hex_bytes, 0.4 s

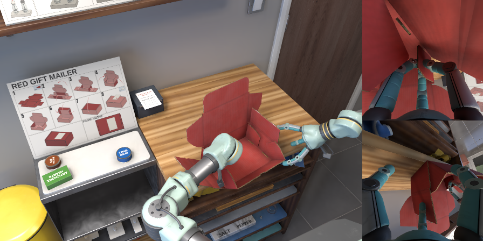R 375 905 808, -66 71 25, -70 -47 -54, 125, tips 0 -71 147, 62 35 147, -61 35 147. L 101 933 759, -11 86 50, -82 21 -53, 0, tips 0 8 144, 6 -4 146, -4 -4 146. Base. Camera 981, -1 69 72, 100 1 0

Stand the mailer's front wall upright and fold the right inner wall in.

74184687682878581D4F38008998007567A08008BD799801800800800800800800BAD800800800800800800800800800800800800
